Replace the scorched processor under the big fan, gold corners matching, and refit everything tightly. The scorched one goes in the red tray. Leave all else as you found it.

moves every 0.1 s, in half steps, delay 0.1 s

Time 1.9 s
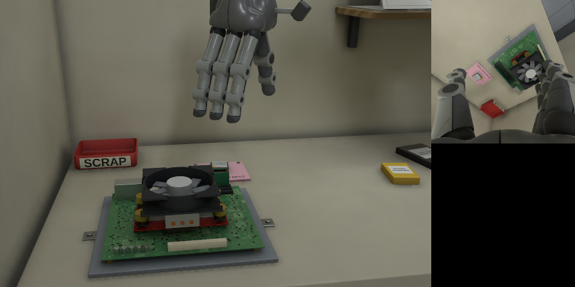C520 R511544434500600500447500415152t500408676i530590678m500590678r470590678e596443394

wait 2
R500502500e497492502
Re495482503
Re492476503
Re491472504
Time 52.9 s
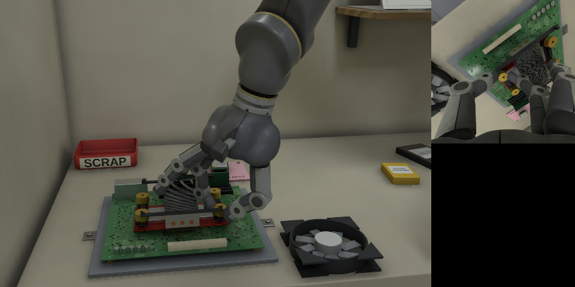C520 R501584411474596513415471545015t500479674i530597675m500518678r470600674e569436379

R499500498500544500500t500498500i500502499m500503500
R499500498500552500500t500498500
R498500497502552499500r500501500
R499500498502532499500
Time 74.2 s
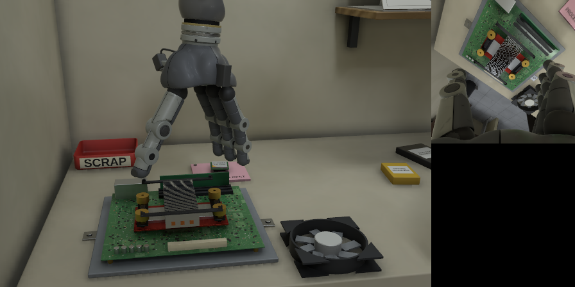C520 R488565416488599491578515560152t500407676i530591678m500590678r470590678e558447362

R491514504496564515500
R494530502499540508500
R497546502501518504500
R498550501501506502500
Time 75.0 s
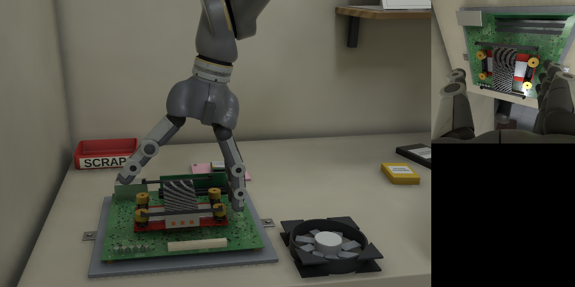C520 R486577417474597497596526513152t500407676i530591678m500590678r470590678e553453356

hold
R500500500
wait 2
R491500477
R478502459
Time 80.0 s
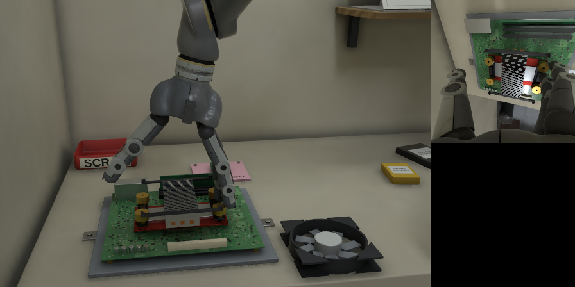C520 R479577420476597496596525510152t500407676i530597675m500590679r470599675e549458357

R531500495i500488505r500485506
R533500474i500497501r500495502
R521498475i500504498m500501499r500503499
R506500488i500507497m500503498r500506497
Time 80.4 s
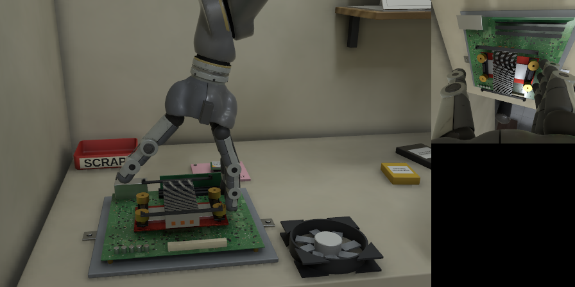C520 R485577418474597496596526513152t500407676i530584681m500587680r470583681e553454358

R500502500r500506498
Rm500503499r500504498
R499498496
R490500475
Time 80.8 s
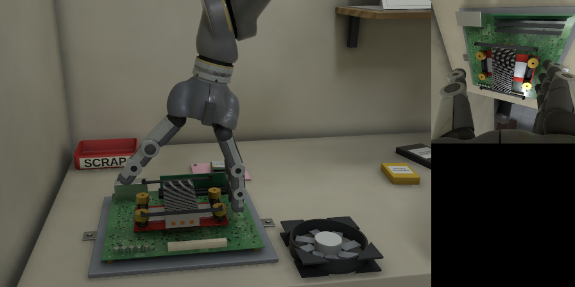C520 R486577417474597497596526513152t500407676i530590678m500590678r470590678e553453357

R478500462
R470500482
R465500513
R472500527
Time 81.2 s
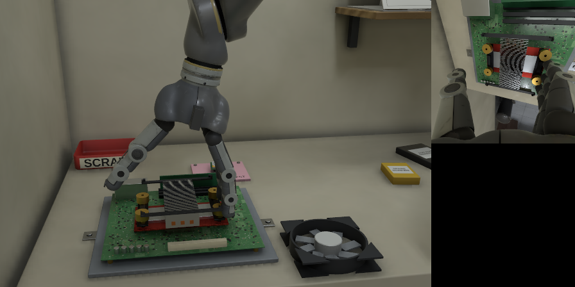C520 R481577413475597497596525513152t500407676i530592677m500595676r470591677e553454354

R480498534m500493503r500497502e485514513
R484496540i500492503m500492503r500492504
R491496543i500488506m500493503r500487507
R505496538i500484507m500494502r500482508
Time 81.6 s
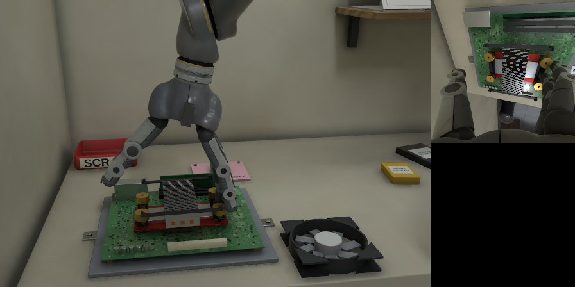C520 R479577418476597496597524510152t500407676i530602673m500591678r470603672e550458356

R521500522i500483507r500481508
R530498498i500487505r500484506
R531500471i500497501m500498501r500493502
R510500449i500504499m500502500r500503499
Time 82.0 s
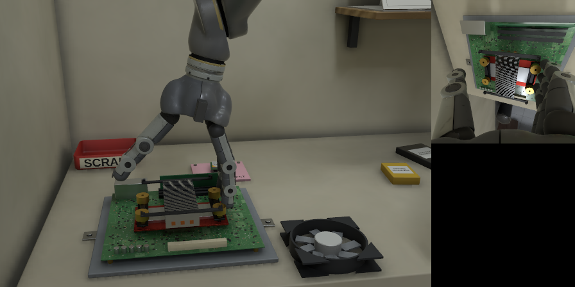C520 R484577420475597496596526512152t500407676i530584681m500587679r470584681e551455358

R486498449i500507498r500506498
R469500480i500505498m500503499r500506498
R464500515
R472500527i500501499m500497501
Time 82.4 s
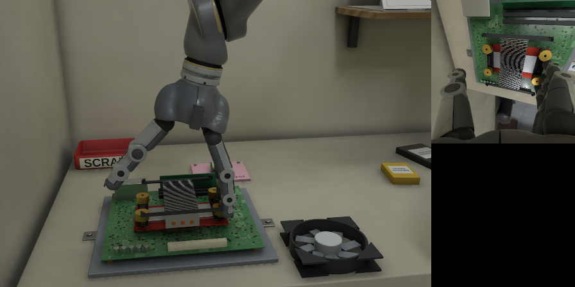C520 R481577413475597496596525513152t500407676i530592678m500595676r470591678e553455353

R478498535m500493503
R484496540i500493503m500491503r500492503
R492496545i500488505m500492503r500487505
R506496540i500484507m500494502r500482508
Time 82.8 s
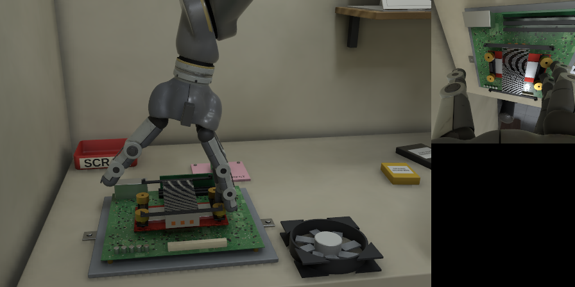C520 R479577418476597496597524509152t500407676i530602673m500590678r470603672e550458356

R521500522i500484507m500499501r500481508
R529500496i500488505r500485506
R530500469i500497502r500494503
R510498449i500504499m500501500r500504499
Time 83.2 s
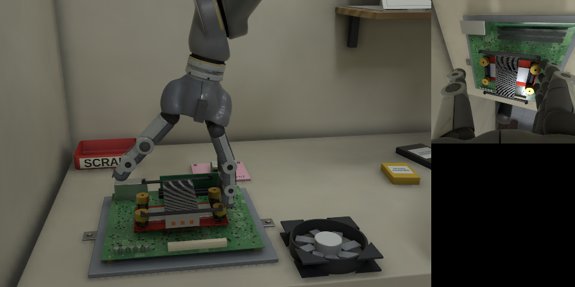C520 R484577420475597496596526512152t500407676i530584680m500589679r470584680e551455359

R486500449i500506498m500502499r500506498
R469502480r500505498
R466500514e478524503
R472500527i500501499
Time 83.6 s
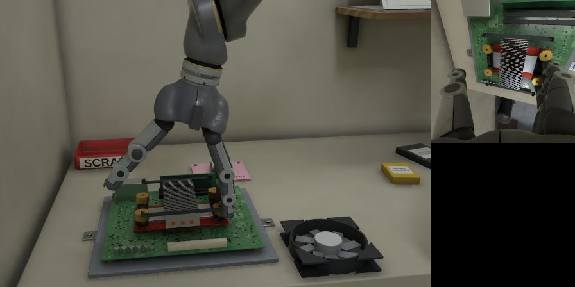C520 R481577413475597496596525513152t500407676i530592678m500595676r470591678e553454354

R478498535m500493503
R486496542i500493503m500491504r500493503
R493494546i500488505m500490504r500488505
R504496541i500484507m500493503r500482508
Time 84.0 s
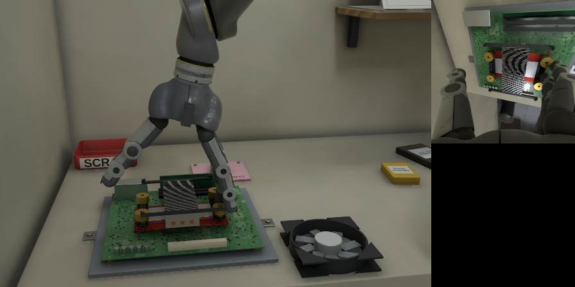C520 R479577418476597496597524509152t500407676i530601673m500591678r470603672e550458356

R519500523i500484507m500498501r500482508
R529498496i500488505r500486506
R531500471i500497501r500494502
R511500450i500504499m500501500r500503499
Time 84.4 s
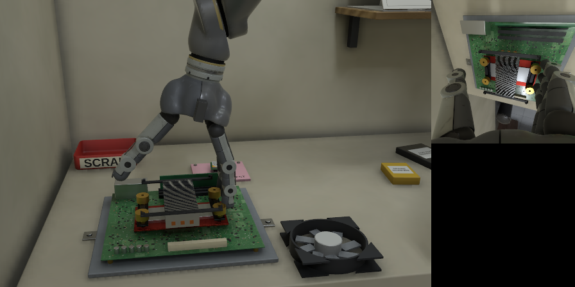C520 R484577420475597496596526512152t500407676i530584681m500588679r470585681e551455359

R486500449i500506498m500502499r500505498
R469500480i500505498r500506498
R464500515
R472500527r500502499
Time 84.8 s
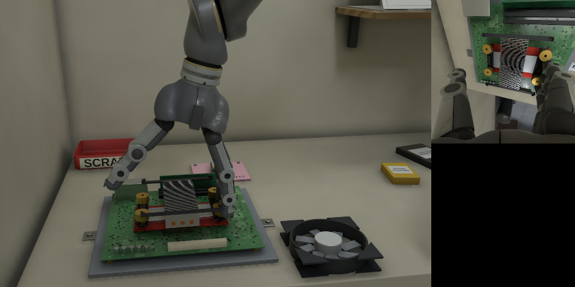C520 R481577413475597496596525513152t500407676i530592678m500595676r470591678e553455354

R478498535m500493503
R484496540i500493503m500491504r500492503
R492494545i500488505m500491504r500487505
R506496543i500484507m500494503r500482508
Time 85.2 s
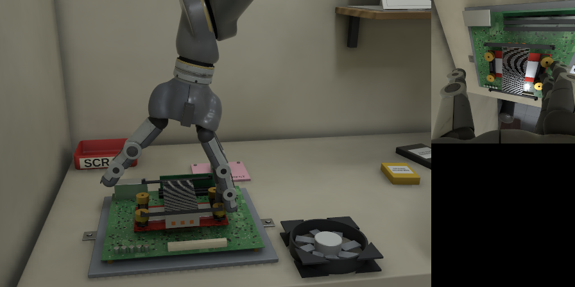C520 R479577417476597496597524509152t500407676i530602673m500591678r470603672e550457356

R520500525i500483507m500498501r500481508
R529500496i500488505r500485506
R530500469i500498501m500499500r500494502
R511498450i500504499m500501500r500503499e521490463
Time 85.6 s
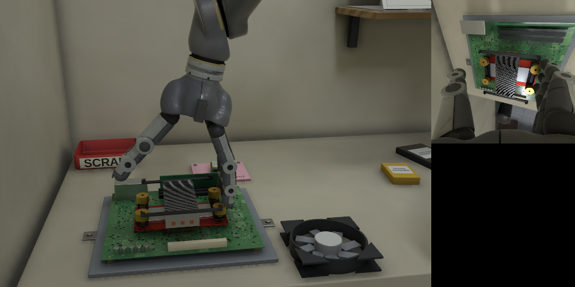C520 R484577420475597496596526512152t500407676i530584680m500588679r470584680e551455359

R487500450i500506498m500502499r500506498
R469502480r500506498
R464500515
R471498528
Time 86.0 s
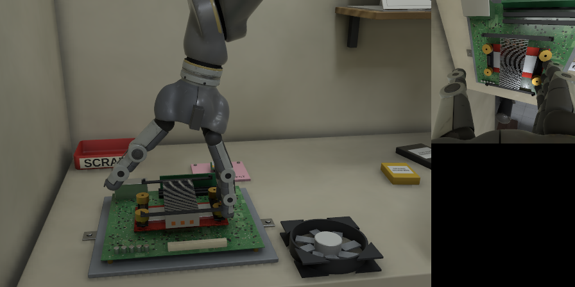C520 R481577413475597496596525513152t500407676i530592678m500595676r470591678e553455353

R480498534m500494502
R486496542i500492503m500491504r500492503
R492494545i500488505m500491504r500487506
R505496538i500484507r500482508
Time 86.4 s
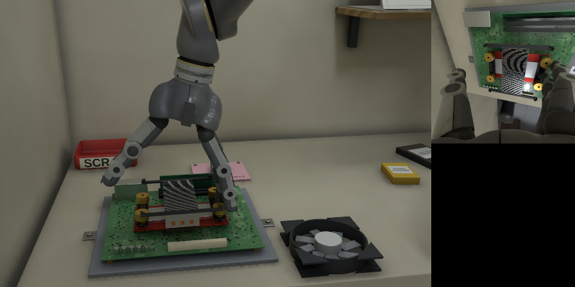C520 R479577418476597496597524509152t500407676i530601673m500591678r470603672e550458356

R521500522i500484507m500499501r500482508
R529498496i500488505r500486506
R530500469i500498501m500499500r500495502
R510500449i500504498m500501499r500503498
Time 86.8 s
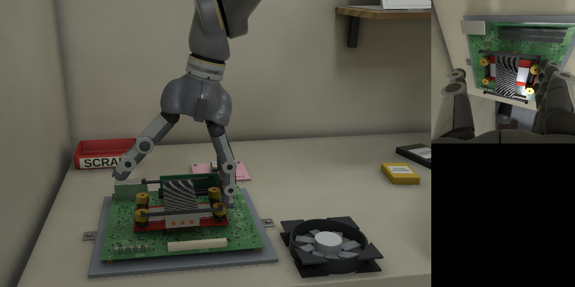C520 R484577420475597496596526512152t500407676i530584681m500589679r470584681e551455359

R486500449i500506498r500506498
R470500482i500505498r500506498
R464500515
R472500527
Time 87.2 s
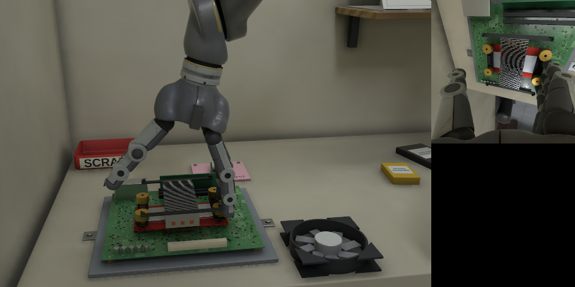C520 R481577413475597497596525513152t500407676i530592678m500595676r470591678e553454354

R478498535m500493503r500497501
R484496540i500492503m500491504r500492503
R492496545i500488505m500491504r500487505
R506496540i500483507r500481508
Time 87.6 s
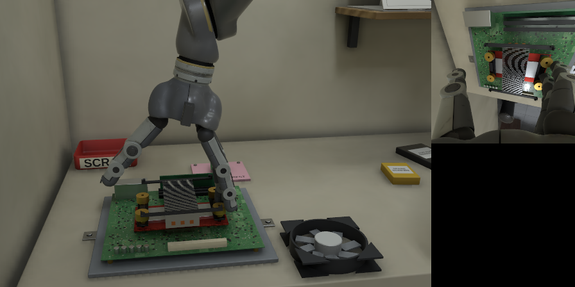C520 R479577418476597496597524509152t500407676i530602673m500591678r470603672e550457356

R519498523i500483507m500498501r500481508
R530498498i500487505m500499501r500485506
R533500474i500495502m500499500r500492503
R520500473i500504499m500501499r500503499
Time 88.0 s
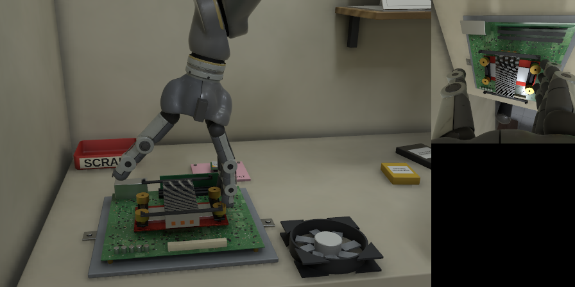C520 R484577420475597496596526512152t500407676i530584680m500588679r470584680e551455359

R506500488i500507498m500502499r500506498
Rr500507498
hold
R499500496
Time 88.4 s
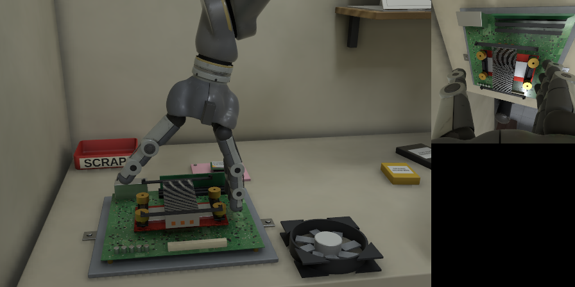C520 R486577417474597497596526513152t500407676i530589679m500590678r470589679e554452357

R490500475e502506479
R479500461e502510469
R470500482
R464500515
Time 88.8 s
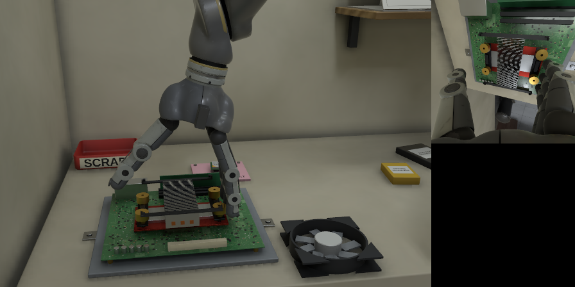C520 R483577412475597497596526513152t500407676i530590679m500592677r470590679e554454354

R471500528
R480498534i500496501m500493503r500497501
R486496542i500493503m500490504r500493503
R492496547i500489504m500490504r500488504
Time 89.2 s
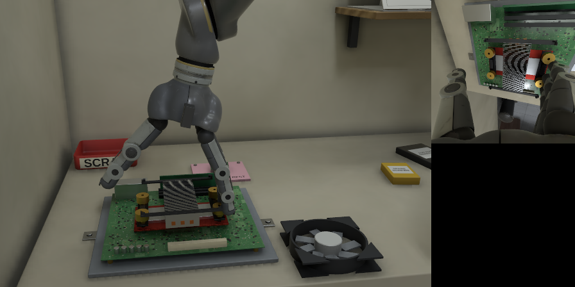C520 R479577415476597496597524509152t500407676i530600674m500594677r470601673e551457355

R506496543i500485506r500483507
R521498522i500484507m500499501r500481508
R529498496i500488505m500500501r500485506
R531500471i500498501m500500501r500493503
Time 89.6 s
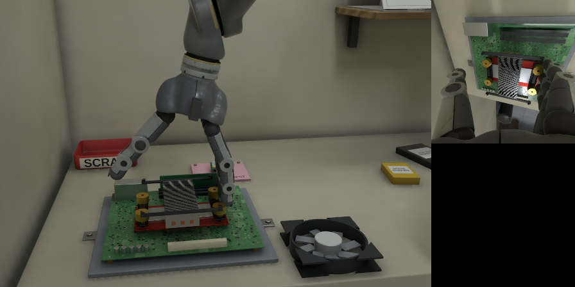C520 R482577421475597496596525511152t500407676i530587679m500589679r470587679e550456359

R510500449i500504499m500501499r500503499
R486500449i500506498m500501499r500506498
R469500480r500506498
R464500515
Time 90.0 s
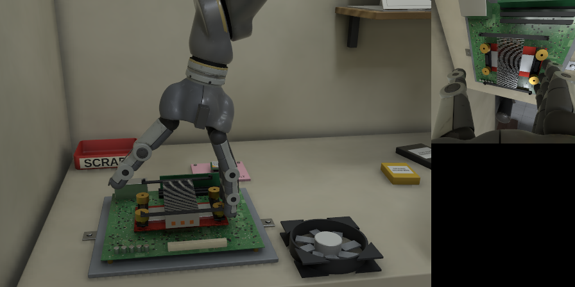C520 R483577412474597497596526513152t500407676i530589679m500592678r470588679e554453354

R472500527
R478498535m500493503
R486498542i500493503m500491504r500492504
R493496546i500489505m500491504r500487506
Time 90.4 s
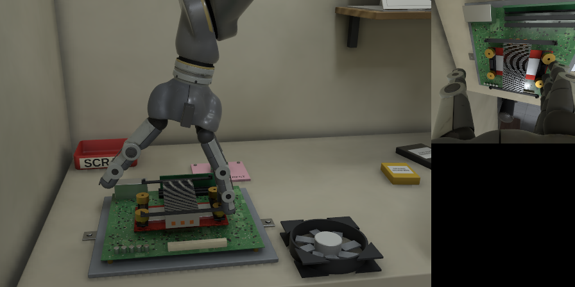C520 R479577415476597496597524509152t500407676i530601673m500594677r470602673e551457355

R506496543i500484507m500496502r500482508
R519498523i500484507m500499500r500481508
R529498496i500488504m500500499r500485505e517482493
R530500469i500497501r500494502
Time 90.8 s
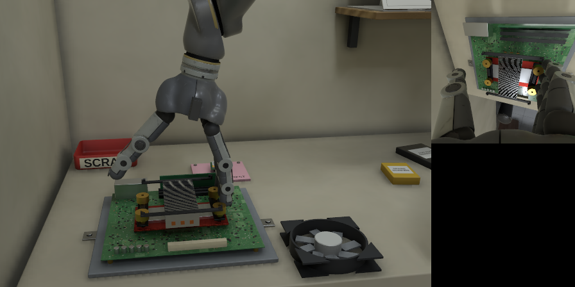C520 R482577421475597496596525511152t500407676i530587680m500589679r470587680e550456360

R510500449i500504499r500504499
R487500450i500507498m500501500r500506498
R469500480i500505498m500501500r500506498
R466500514
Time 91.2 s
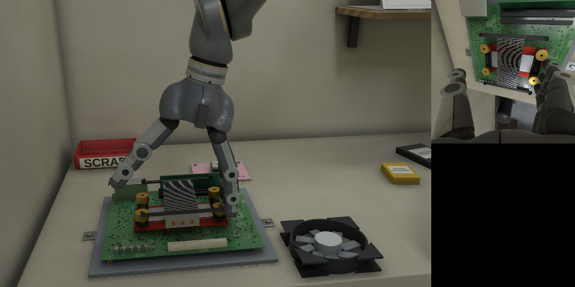C520 R482577412474597497596526513152t500407676i530589679m500592677r470588679e554453354

R472500527
R478498535m500493503r500497501
R484498540i500492503m500492504r500492503
R492496545i500487506m500492504r500487506
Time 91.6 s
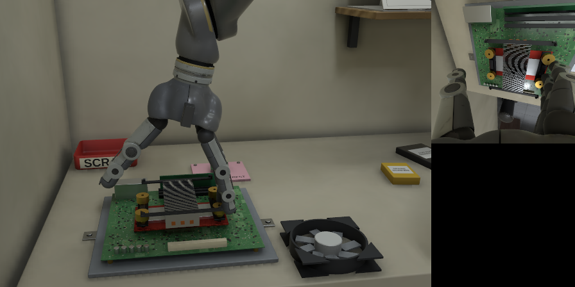C520 R479577415476597496597524509152t500407676i530601673m500593677r470603672e551457355

R506496540i500483507m500497501r500481508
R521498522i500483507m500499500r500481508
R529498496i500488505m500499500r500485506
R530500469i500498501r500494502
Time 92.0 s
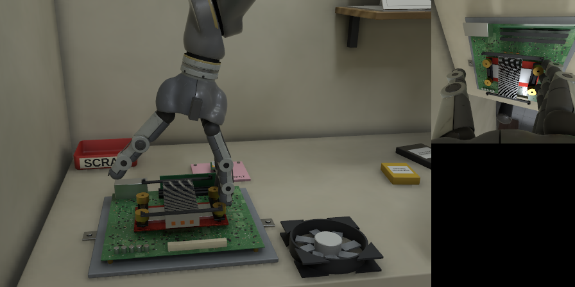C520 R482577422475597497596525511152t500407676i530586680m500590678r470586679e550456359

R510500449i500505499m500501500r500504499
R486500449i500506498r500506498
R469500480i500505498r500506498
R466500514
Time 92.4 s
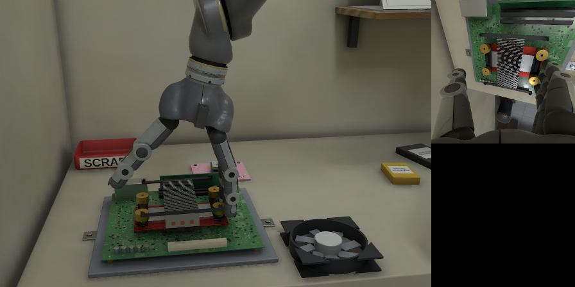C520 R482577412474597497596526513152t500407676i530589679m500592677r470588679e554453354

R472500527
R478498535m500493503
R484498540i500492503m500491503r500492503
R492496545i500488505m500491503r500487505
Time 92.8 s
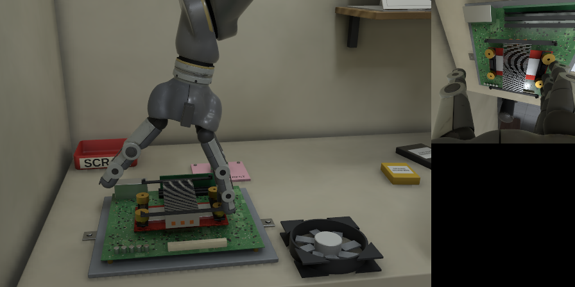C520 R479577415476597496597524509152t500407676i530601673m500593677r470603673e551457356

R506496540i500483507m500496501r500482508e498496518
R521498522i500483507m500501500r500481508
R530498498i500487505r500485506
R531500471i500496502m500501500r500492503
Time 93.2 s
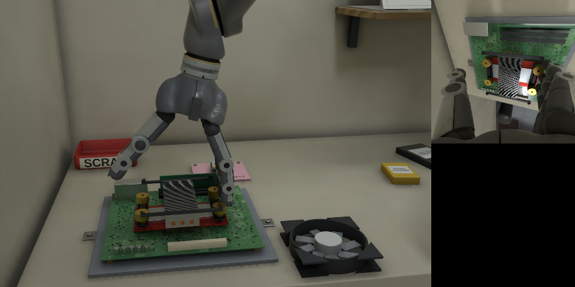C520 R481577421475597496596525511152t500407676i530588678m500589678r470590678e550456359

R510500449i500504499r500503499
R486500449i500507498r500506498
R469500480r500507498
R464500515
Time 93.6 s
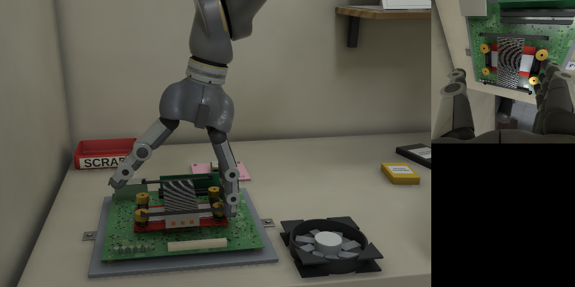C520 R483577412474597497596526513152t500407676i530589679m500592677r470588679e554453354

R471500528r500502499
R478498535m500493503
R486498542i500492503m500491504r500492503
R493496546i500488505m500491504r500487506
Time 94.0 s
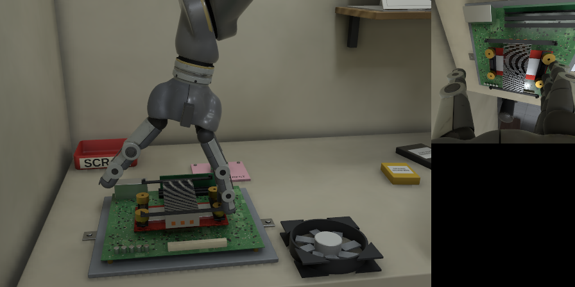C520 R479577415476597496597524509152t500407676i530601673m500594677r470602672e551457355

R506496540i500483507m500497501r500482508
R519500521i500484507m500501500r500481508
R529498496i500488505r500485506
R531500468i500499501r500497501
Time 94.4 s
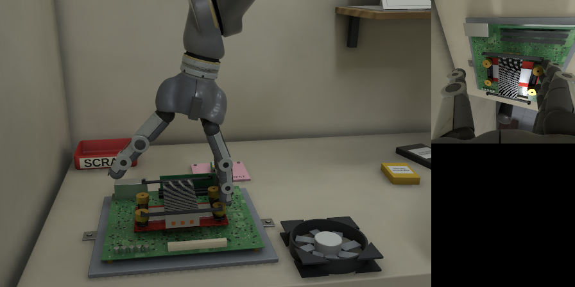C520 R482577422475597497596525512152t500407676i530586680m500591678r470586680e550456359

R510500449i500504498r500505498
R486500449i500506498r500507498
R469500480i500505498r500505498
R466500514
